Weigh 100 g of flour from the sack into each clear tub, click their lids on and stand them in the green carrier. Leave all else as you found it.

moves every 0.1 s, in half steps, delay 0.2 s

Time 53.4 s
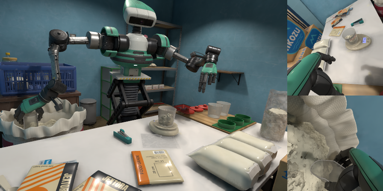C512 R370583441464583542425502433051t518513625i521579625m504578625r488577621l473575609e381485496 L581533469500600500541500591096t515512623i524395624m506394625r490459566l478461560e594506570

R518532480478500482500
R519520475471500478500
R521514475468500474500
R521512475467500472500 L500498500
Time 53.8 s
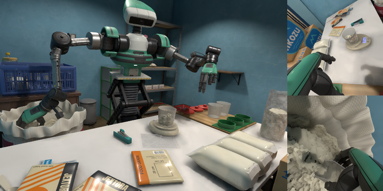C512 R373594438470589535425502433051t518512625i521579625m504578625r488577621l473575609e384488493 L582533468500600500541500591096t515512623i524395624m506394625r490459566l478461560e594506570

R521510473467500472500
R521506473467500472500
R519502475467500472500
R513496485467500472500
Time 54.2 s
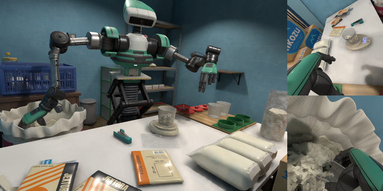C512 R377597432488598515425501433051t517512624i521578625m504578625r488577621l473575609e381487497 L582533469500600500541500591096t515512623i524395624m506394625r490459566l478461560e594506570

R507488492468500474500
R500476500468500474500
R497462503468500474500
R493446508472500475500
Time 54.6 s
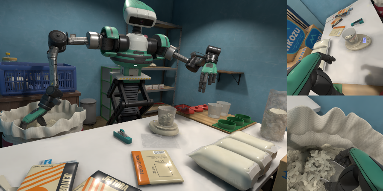C512 R381596428507599492426500433051t517512625i521579625m504578625r488577621l473575609e376485502 L582533468500600500541500591096t515512623i524395624m506394625r490459566l478461560e594506570

R493434508477500480500
R495428505485500489500
R498432502493500495500
R498448500
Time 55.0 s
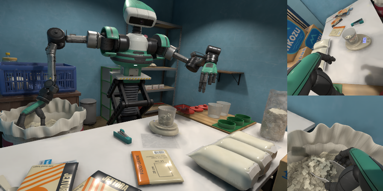C512 R381584428525593472426500433051t517512625i521579625m504578625r488577621l473575609e368479516 L582533469500600500541500591096t515512623i524395624m506394625r490459566l478461560e594506570

R498466500
R498484500
hold
hold
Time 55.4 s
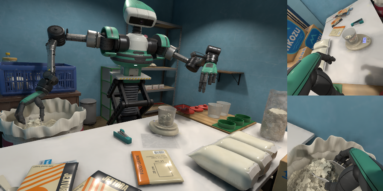C512 R381575428525592471426499433051t517512625i521579625m504578625r488577621l473575609e366476521 L582533469500600500541500591096t515512623i524395624m506394625r490459566l478461560e594506570

hold
hold
hold
hold
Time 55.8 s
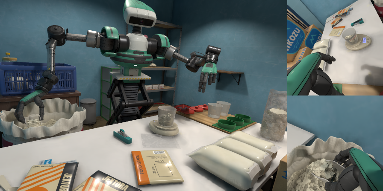C512 R381575428526592471426499433051t517512625i521579625m504578625r488577621l473575609e366476521 L582533468500600500541500591096t515512623i524395624m506394625r490459566l478461560e594506570

hold
hold
hold
R476498530
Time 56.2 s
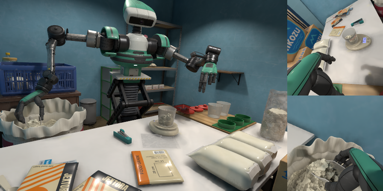C512 R381575428526592471426499433051t517512625i521579625m504578625r488577621l473575609e366476521 L582533468500600500541500591096t515512623i524395624m506394625r490459566l478461560e594506570

R459498550
R484498520
R530496469
R538484457500502500500
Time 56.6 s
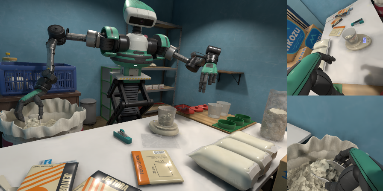C512 R376575433525592471426499433051t517512625i521579625m504578625r488577621l473575609e365474525 L582533468500600500541500591096t515512623i524395624m506394625r490459566l478461560e594506570

R518466480502504500500
R504434501500508498500
R506406509497510497500e490478547
R519400510497510497500e490480549
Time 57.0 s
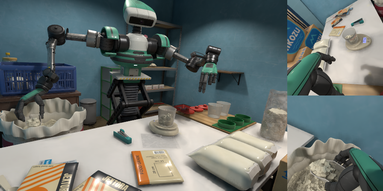C512 R381572428525592471425500434051t517512625i521579625m504578625r488577621l473575609e366475522 L582533468500600500541500591096t515512623i524395624m506394625r490459566l478461560e594506570

R532408507500508498500
R557430506500504498500
R575452508
R596472510500496498500
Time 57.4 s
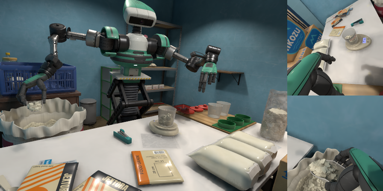C512 R384553430525591468420500440051t517512625i521579625m504578625r488577621l473575609e364470531 L582532469500600500541500591096t515512623i524395624m506394625r490459566l478461560e594506570

R610482509500494498500
R617490510500492498500
R617490510500492498500
R617490512500492500500
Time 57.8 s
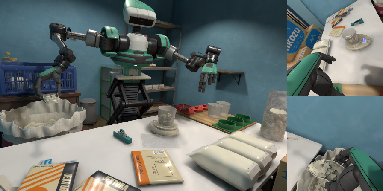C512 R403546432526591468421501439051t517512625i521579625m504578625r488577621l473575609e365471528 L582533469500600500541500591096t515512623i524395624m506394625r490459566l478461560e594506570

R617490510500492500500
R612490509500490498500
R610490505500486498500
R602490501500480498500
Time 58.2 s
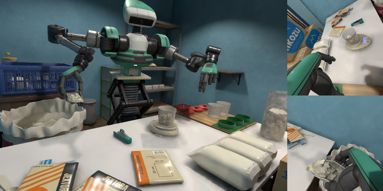C512 R426544434528591469425501434051t517512625i521579625m504578625r488577621l473575609e368475516 L582533468500600500541500591096t515512623i524395624m506394625r490459566l478461560e594506570

R598492497500474498500
R591492495500470498500
R588492491500466500500
R585490486498462498500
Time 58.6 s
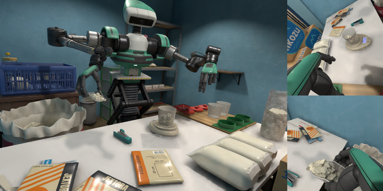C512 R450542435533591474436501423051t517512625i521579625m504578625r488577621l473575609e376480502 L582533468500600500541500591096t515512623i524395624m506394625r490459566l478461560e594506570

R583490484500458498500
R581490485500458498500
R581490485500458498500e532504467
R581492485498458498500
